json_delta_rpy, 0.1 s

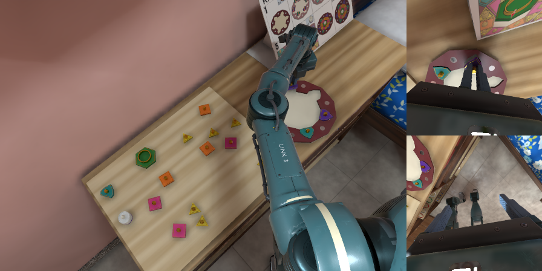R 371 -189 1053, 0 0 -100, 0 -100 0, 110. L 615 103 873, 1 -1 -100, 15 -99 1, 11. Base. Camera 45 357 1668, 44 8 -89, -5 -99 -11

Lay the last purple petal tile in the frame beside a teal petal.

{"left": {"position": {"x": -0.2, "y": 0.4, "z": -0.6}, "grip": 0.07}}
